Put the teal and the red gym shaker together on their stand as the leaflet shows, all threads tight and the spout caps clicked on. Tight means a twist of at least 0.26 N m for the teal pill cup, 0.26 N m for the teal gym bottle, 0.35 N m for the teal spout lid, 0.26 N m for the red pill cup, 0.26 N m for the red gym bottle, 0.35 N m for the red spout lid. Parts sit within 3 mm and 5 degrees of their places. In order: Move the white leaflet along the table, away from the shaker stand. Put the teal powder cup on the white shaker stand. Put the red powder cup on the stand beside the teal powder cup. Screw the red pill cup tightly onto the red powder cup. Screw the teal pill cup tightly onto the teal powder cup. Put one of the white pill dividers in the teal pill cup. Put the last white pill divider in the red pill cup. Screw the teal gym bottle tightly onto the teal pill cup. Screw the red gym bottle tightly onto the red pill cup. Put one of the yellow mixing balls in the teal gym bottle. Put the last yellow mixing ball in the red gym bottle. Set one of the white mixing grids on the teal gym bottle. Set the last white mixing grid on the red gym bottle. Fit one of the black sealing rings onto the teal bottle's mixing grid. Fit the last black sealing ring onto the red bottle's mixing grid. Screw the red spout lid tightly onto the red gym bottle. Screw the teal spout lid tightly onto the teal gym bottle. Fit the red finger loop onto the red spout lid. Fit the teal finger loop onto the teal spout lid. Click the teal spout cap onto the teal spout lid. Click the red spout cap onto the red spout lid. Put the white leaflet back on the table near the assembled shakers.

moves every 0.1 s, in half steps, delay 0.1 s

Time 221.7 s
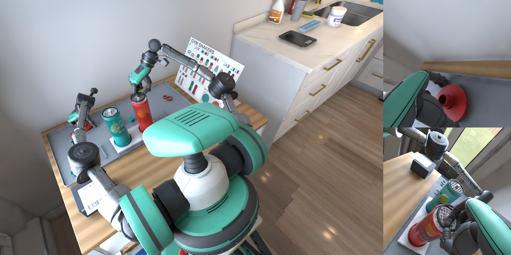C549 R443640426499600497421497439000t518537606i519552608m506545564r490542557l479541552e531632429 L354690426500600500599500487095t515508624i524398626m506399625r490460566l479461559e407641341

Rt500501500i500499500 Lt500490500i500510500m500510500
Rt500499500i500501500 Lt500489500i500511500m500512500
Rt500498500i500502500 Lt500490499i500510499m500512500
Rt500497500i500503500 Lt500497500i500504500m500508500
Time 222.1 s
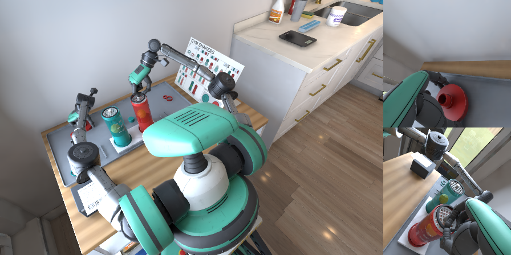C549 R443640426499600497421497439000t517537606i519552607m506545564r490542557l479541552e531632429 L354690426500600500599500487076t515498624i524409626m506406625r490460566l479461559e407641341

Rt500497500i500504501 Lt500490501m500503501r500500499l500500499
Rt500495500i499510501m500499503r500500502l500499502 Lt501476500i499509501m500507500r500500497l500500497
Rt500498500i498510501m500500506r500500504 Lt502466497i498515500m500513499
Rt500499500i498510500m500499507r500500504l500499505 Lt502469497i498517500r500500497
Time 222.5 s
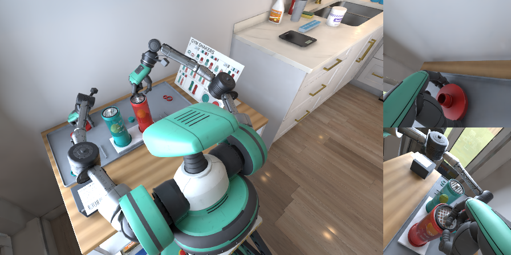C549 R443640426499600497421497439004t517532606i519558607m506544566r490542558l478540553e531632429 L354690426500600500599500487073t515495625i524408625m506408625r490460564l479461558e407641341

Rm500500506r500498506 Lt502468496i498520500m500517498r500500497l501499498
R500496500i499504501m500500504r500498504l501499504 L500498500l501499498
R500482500i499501501m500500503r500498503 L500488500r500500497l501499498
R499462497i500498501r500500502 L500476500l500500498
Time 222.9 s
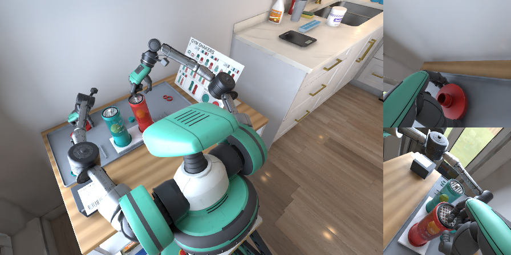C549 R443639426499600497421497439007t517532606i517566608m506544573r490540565l479539558e531632429 L354690426500600500599500487071t515495625i524409626m506408625r490460561l479460555e407641341

R501446498i500496500l500500501e486464486 L501464498m500516498r500499497l500500498
R501446498 L501464498
R501460498 L500470500r500499498l500499498
R500476500i500499500 L500482500
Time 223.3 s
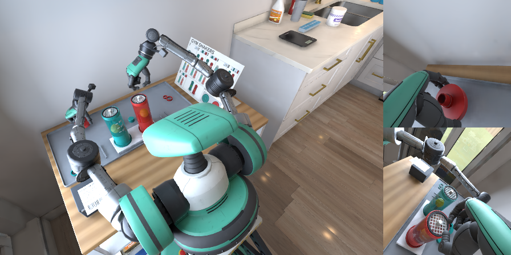C549 R443629426499600497421497439006t517532606i518563608m507543574r490541566l478539559e528626427 L354683426500600500599500487071t515495625i524409626m506409625r490459558l479460553e407639341

Ri500499500 Lr499499498
R500498500
hold
hold
R508498506 L508488498
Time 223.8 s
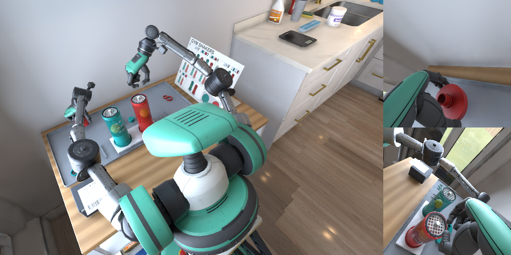C549 R443627426499600497421497439005t517532606i518562608m507543574r490541566l478539559e527625426 L354681426500600500599500487071t515495625i524409626m506409625r490458556l478459551e408638341

R520498513500502500500 L518476498
R536498526500504500500 L533456498502502501500
R552496537501506498500 L548440496500506500500e494460477
R566494546503508499500 L563428496500510500500e495454478
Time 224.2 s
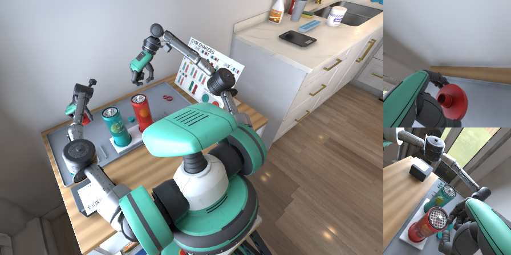C549 R448627430499600497420498440005t517532606i518562608m507543574r490541566l478539559e530625427 L359675426500600500599500486071t515495625i524409626m506409625r490458556l478459551e407635339

R574494551503508499500 L571422494500510500500e500452478
R566496549501508498500 L575422495500510500500
R553496540501506498500 L578422494498512499500
R537498527 L578426494499512497500
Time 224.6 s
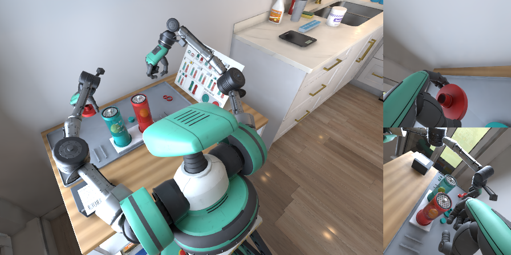C549 R463626440499600499416499445005t517532606i518562608m507543574r490541566l478539559e541627429 L375658424499600500598501479071t515495625i524409626m506409625r490458556l478459551e406625334

R523498515501502498500 L580426495499510497500
L580426495498510499500
L583426495500512500500
R500500500 L585432494500512500500e527462499
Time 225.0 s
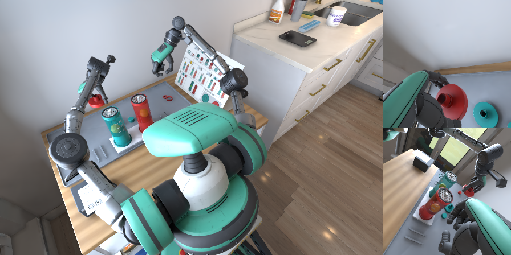C549 R467626443500600499416500446005t517532606i518562608m507543574r490541566l478539559e544627430 L392643423500600500596500471071t515495625i524409626m506409625r490458556l478459551e409618332

Re504494498 L588438494498510499500e532464499
L593446494498510499500e531468504
L600456494500512500500e528474504
R501498498 L604472492500512500500e526480505
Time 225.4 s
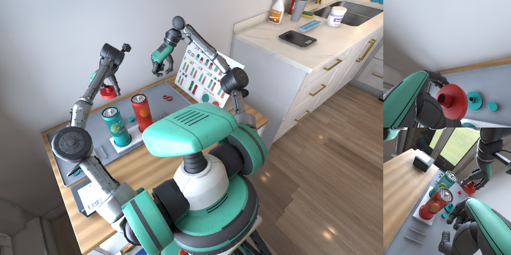C549 R467626444500600500416500446005t517532606i518562608m507543574r490541566l478539559e544626430 L412630422499600500593501463071t515495625i524409626m506409625r490458556l478459551e416610333

L601488492499512497500e523484505
L593496494499510497500
L578502494500508500500
L555506496
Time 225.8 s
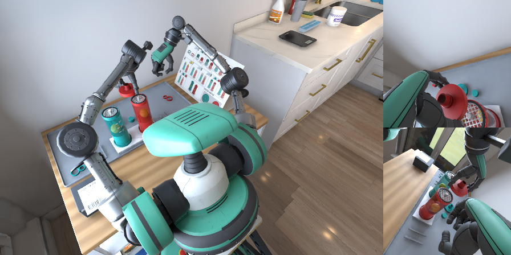C549 R467626444500600500416500446005t517532606i518562608m507543574r490541566l478539559e544626430 L431628421500600500590500456071t515495625i524409626m506409625r490458556l478459551e421606334

L533504498
L514502500
hold
L501498498
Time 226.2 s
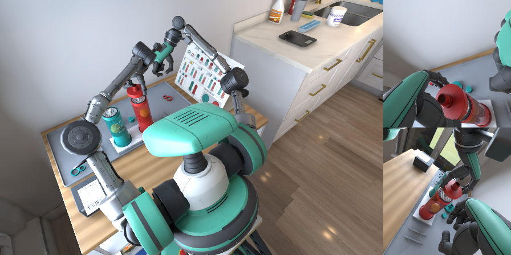C549 R467626444500600500416500446005t517532606i518562608m507543574r490541566l478539559e544626430 L439629420500600500589501455071t515495625i524409626m506409625r490458556l478459551e423606335

hold
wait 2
L500510500
L499522502
L501530503
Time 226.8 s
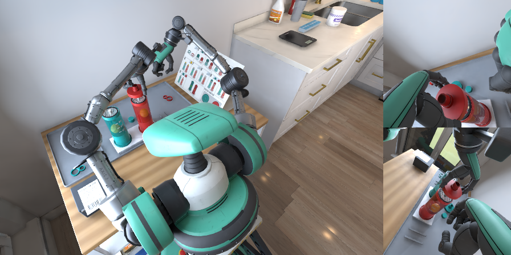C549 R467626444500600500416500446005t517532606i518562608m507543574r490541566l478539559e544626430 L439629420500600500589500455071t515495625i524409626m506409625r490458556l478459551e423606335

L502532501
L502532501
L500528500
L500520500
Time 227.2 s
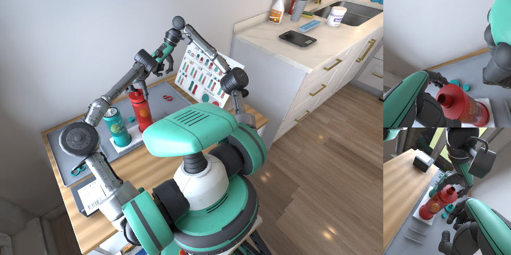C549 R467626444500600500416500446005t517532606i518562608m507543574r490541566l478539559e544626430 L439636421500600500589500455071t515495625i524409626m506409625r490458556l478459551e420609336

L501512498
hold
hold
L500500500
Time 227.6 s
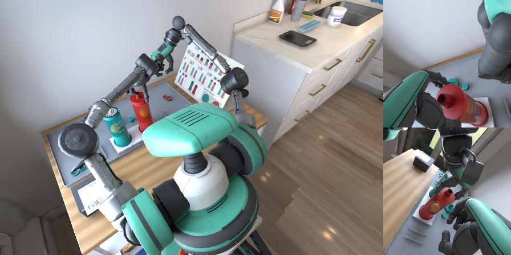C549 R467626444500600500416500446005t517532606i518562608m507543574r490541566l478539559e544626430 L439640420500600500589500455071t515495625i524409626m506409625r490458556l478459551e419610336

hold
hold
hold
hold
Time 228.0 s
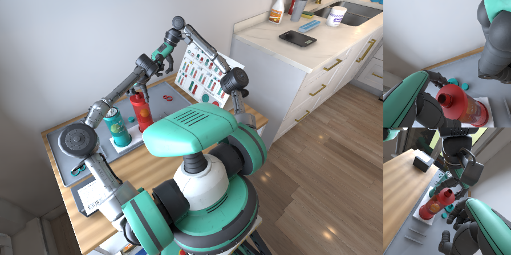C549 R467626444500600500416500446005t517532606i518562608m507543574r490541566l478539559e544626430 L439640421500600500589500455071t515495625i524409626m506409625r490458556l478459551e419610336

L501504498
L501508498500506500500
L500510500500526500500
L500510500500548500500
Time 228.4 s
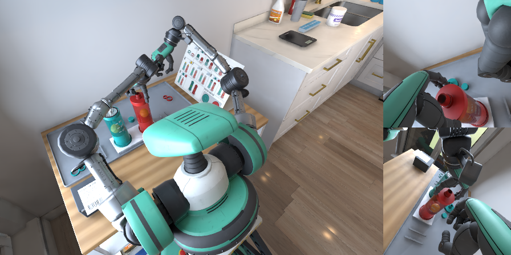C549 R467626443500600500416500446005t517532606i518562608m507543574r490541566l478539559e544626430 L439640420500600501588501453071t515495625i524409626m506409625r490458556l478459551e418610336

L498508499500574500500
L498508499500592500500
L497508498500600500500
L496506499500600500500
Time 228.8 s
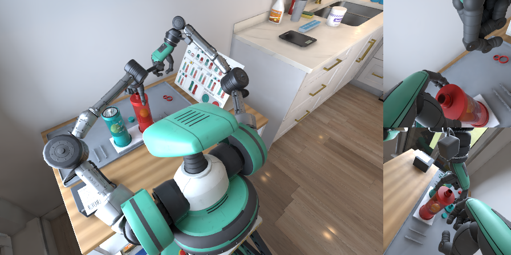C549 R467626443500600500416500446005t517532606i518562608m507543574r490541566l478539559e544627430 L440640420500600500555500416071t515495625i523409626m506409625r490458556l478459551e408616329

L496506499500600500500
L496506499500600500500
L494506501501600498500
L496506502501602498500
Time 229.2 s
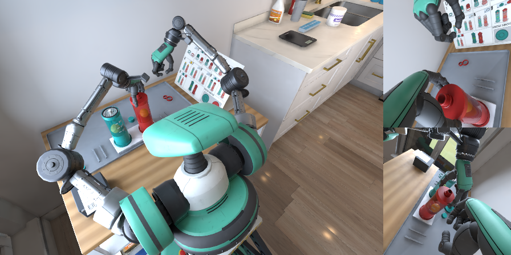C549 R467626443500600500416500446005t517532606i518562608m507543574r490541566l478539559e545627430 L439640420499600499492499400071t516495625i524409626m506409625r490458556l478459551e401627327

L496508502500602500500
L496508502502600501500
L496508502501600498500
L498508503500596500500
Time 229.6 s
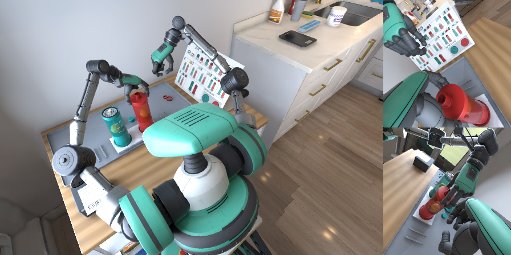C549 R467626443500600500416500446005t517532606i518562608m507543574r490541566l478539559e544626430 L439640420499600500421500439071t516495625i524409626m506409625r490458556l478459551e405634337

L501508503500578500500
L502508501500552500500
L499508502500526500500
hold
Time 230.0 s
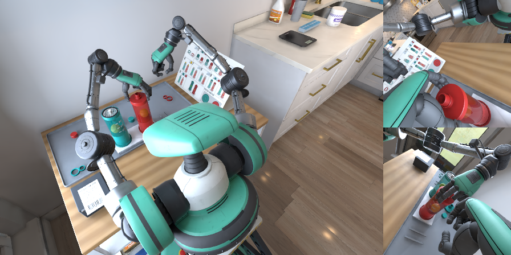C549 R467626443500600500416500446005t517532606i518562608m507543574r490541566l478539559e544626430 L439641420500600501401500488071t516495625i524409626m506409625r490458556l478459551e418631349

hold
hold
L499498502t500478499i499512500m501510499r500499500
Lt500495500i500503500m500502500r500499500
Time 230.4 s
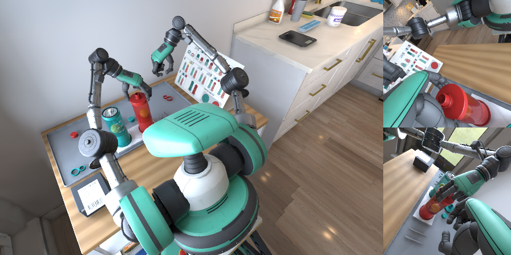C549 R467626443500600500416500446005t517532606i518562608m507543574r490541566l478539559e544626430 L439641420500600501400500494071t516495625i524409626m506409625r490458556l478459551e420631350

L499496502t500501500i500499500m500499500r500501500e503488499
L500492500t500501500i500499500m500499500r500501500e504482498
Lt500501500i500498500m500498500e503490499
L501496498500498500500t500501500i500498500m500498500
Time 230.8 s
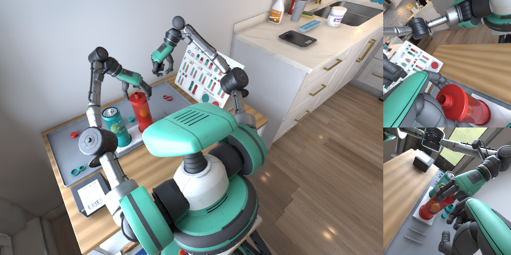C549 R467626444500600500416500446005t517532606i518562608m507543574r490541566l478539559e544627430 L438640421500600500400500494075t516498625i524408626m506408625r490458556l478459551e421629350

L501498498500482500500t500507500i500493500m500494500r500500502l500501502
L499500497498460499500t499507500m500494500l500501504
L499500497498436499500r500501506l500501503
L499498497500418500500r500501504l501501505
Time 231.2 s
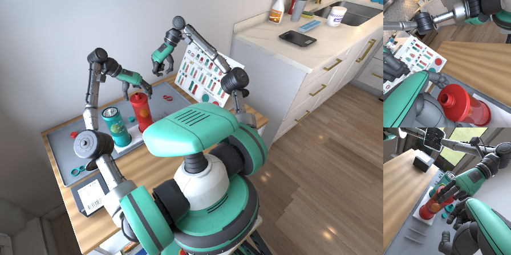C549 R467626444500600500416500446005t517532606i518562608m507543574r490541566l478539559e545626429 L439639421500600500402500480088t516504625i524401626m506402625r490459558l478460553e416630346

L502498497500408500500i500501500
L502498497501406498500r500500502l501501504
L503498499501408498500r500500502l500500502
L503498499501408498500r500500502e481472456
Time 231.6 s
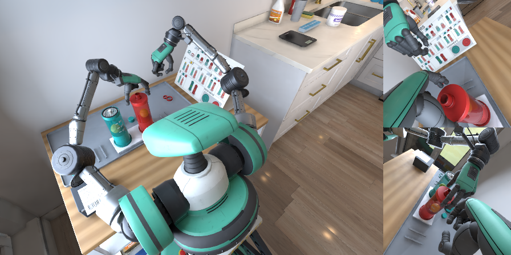C549 R467626443500600500416500446005t517532606i518562608m507543574r490541566l478539559e545626429 L439640420500600500435499424090t515506625i524401626m506400625r490460562l479461558e403633333

L504498498500408500500r500500502
L503498499500408500500r500500502
L504498501500408500500e521450497
L504500501499408497500
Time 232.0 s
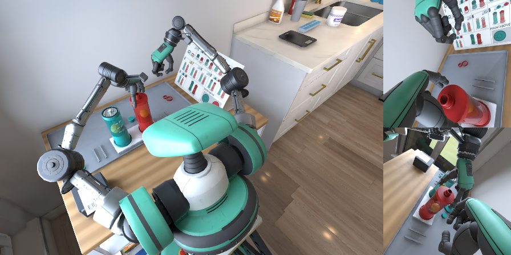C549 R467626444500600500416500446005t517532606i518562608m507543574r490541566l478539559e544626430 L439639420500600500498500400090t515506625i524401625m506400625r490460565l478461559e401626327

L504498501498406499500e544446520
L503502502498410499500e553448528
L502500501499426502500
L502498501499446502500
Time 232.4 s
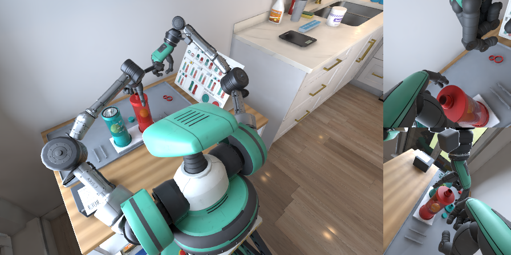C549 R467626444500600500416500446005t517532606i518562608m507543574r490541566l478539559e544627430 L439640420501600500562500422090t515506625i524401625m506400625r490460566l478461559e410615330

L501498498500472500500
L501498498500492500500
hold
hold
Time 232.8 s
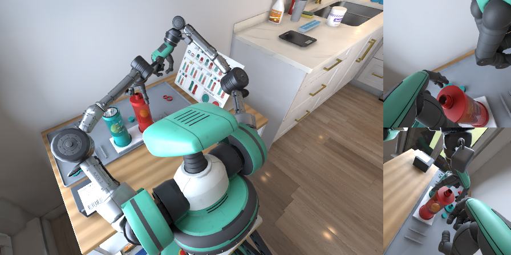C549 R467626444500600500416500446005t517532606i518562608m507543574r490541566l478539559e544626430 L439639420500600501580501440090t515506625i524401625m506400625r490460566l478461559e415612333

Lt500498500i500502500m500503500
Lt500492500i500508500m500509500
L500500500t500489500i500511500m500512500
Lt500489500i500511500m500512500
Lt500498500i500504500m501500500
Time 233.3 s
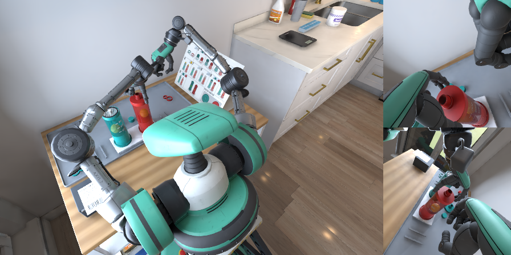C549 R467626444500600500416500446005t517532606i518562608m507543574r490541566l478539559e544626430 L439639420500600501580501439079t515501625i524407626m506406625r490460566l478461559e415612334

L501500498t500489501i499503501m500504500r500500499
L501504498t500476499i499509500m500510499r500500497l501500497
L501506498t501466497i499515500m500517498
L500508500i499516500r500500497
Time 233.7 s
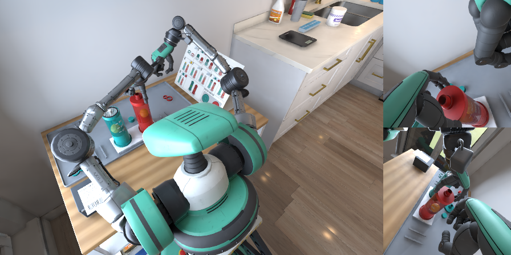C549 R467626444500600500416500446005t517532606i518562608m507543574r490541566l478539559e544626430 L439640420500600501580501439072t515496625i524410626m506409625r490460564l479461558e415612333

L500508500498500499500i498517499m500518497r500500497l501500498
L500506500t501468496i498517499l501499498
Lr500500497l500500498
L500508500m500517498l500500498
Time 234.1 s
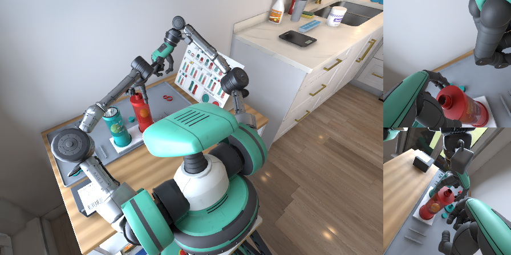C549 R467626444500600500416500446005t517532606i518562608m507543574r490541566l478539559e544626430 L439640421500600501580500440071t515496625i524411625m506410625r490460561l479460555e415612334

Lr500499497l500500498
L501510498500502500500
L500510500500518500500
L498508499498540499500r500499498l500499499
L497508498497566501500
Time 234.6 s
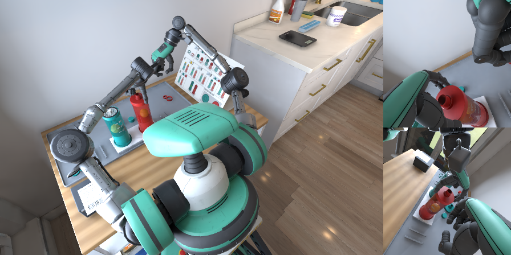C549 R467626443500600500416500446005t517532606i518562608m507543574r490541566l478539559e544626430 L440640421500600501576501435071t516496625i524411625m506410625r490459558l479460553e413613333

L498508499499584502500
L497508498500592500500r499499499l500499499
L497506498500594500500
L496508499500594500500
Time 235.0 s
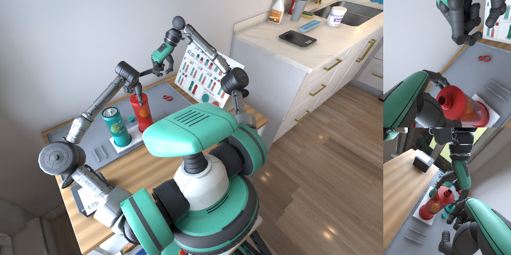C549 R467626443500600500416500446005t517532606i518562608m507543574r490541566l478539559e545626430 L440640420500600500529500404071t516496625i524411625m506410625r490458556l478459552e404621327

L494508501500594500500
L493508500501594498500
L494508501501594498500
L496508502500594500500
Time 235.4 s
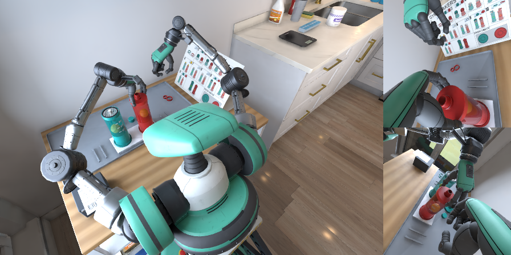C549 R467626443500600500416500446005t517532606i518562608m507543574r490541566l478539559e545626429 L439640420500600500461500408071t516496625i524411625m506410625r490458556l478458551e401631329

L495508504502594501500
L495508504500594500500
L498510503500590500500
L499508504501574498500
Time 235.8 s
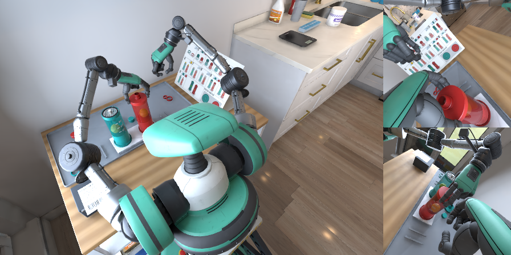C549 R467626443500600500416500446005t517532606i518562608m507543574r490541566l478539559e544626430 L439640420499600500415500447071t516496625i524411625m506410625r490458556l478458551e409634341

L498508503500554500500
L499508502500530500500
L499508502500512500500t499467496i499516500r500499500
hold
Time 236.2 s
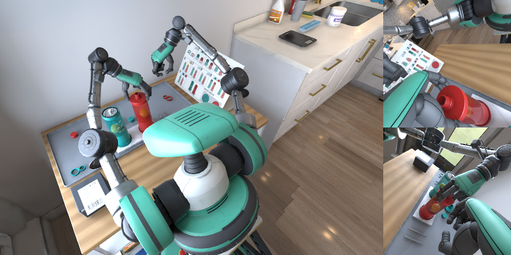C549 R467626443500600500416500446005t517532606i518562608m507543574r490541566l478539559e544626430 L439640420500600501400500494071t516496625i524411625m506410625r490458556l478458551e420631350

hold
L499502502t499475498i499512500m500513499
Lt500492500i500504500m500505500
L499502502t500501500i500499500m500499500
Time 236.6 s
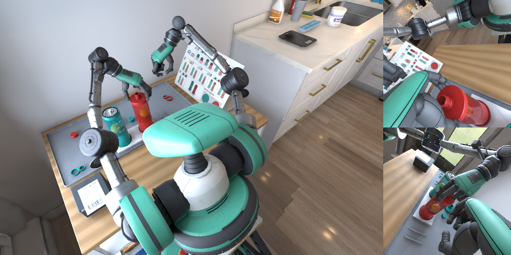C549 R467626443500600500416500446005t517532606i518562608m507543574r490541566l478539559e544626430 L439640420500600500400500495071t516496625i524411625m506410625r490457556l478458551e421630350

L500500500t500501500i500499500e498490496
L500500500t500501500i500498500m500498500
L497500501500496500500t500501500i500498500m500498500
L500498500500480500500t500505500i500494500m500494500r500501501l500501501
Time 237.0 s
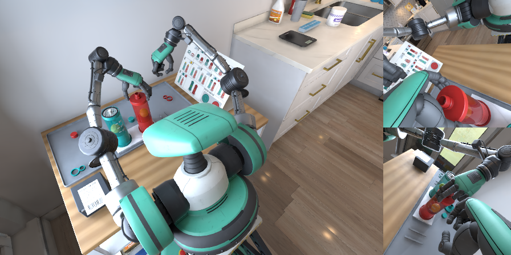C549 R467626444500600500416500446005t517532606i518562608m507543574r490541566l478539559e544627430 L439640420500600500400500495076t516499624i524409625m506408625r490457556l478458551e421629350

L499498497500460500500t499507500i499493500m500493500r500500503l500500503
L499500497500436500500i499494500m500495500r500501504l500501503
L499500497498418499500r500503505l501503504
L502498497499408497500r500502506l501502505
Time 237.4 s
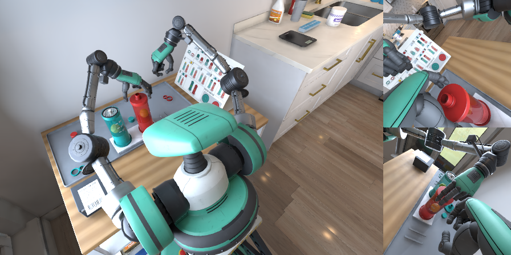C549 R467626444500600500416500446005t517532606i518562608m507543574r490541566l478539559e544627430 L439640421499600500406499467090t515505624i524401625m506401625r490458559l478459554e411632343

L502498497501406498500l500500503
L501498498500408500500r500499503l500499503
L503498499500408500500r500500502
L504500501501408498500
